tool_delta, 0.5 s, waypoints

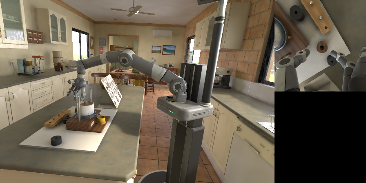R -457 392 1207, -10 99 -11, -75 0 67, 68, tips 0 -47 176, 30 124 157, 0 45 178, -30 125 157. Base. Camera 1426, 1 24 97, 100 -5 0

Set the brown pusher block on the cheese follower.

R492510536502503485502t500499500i500500500m500501500r500500500 B500500500
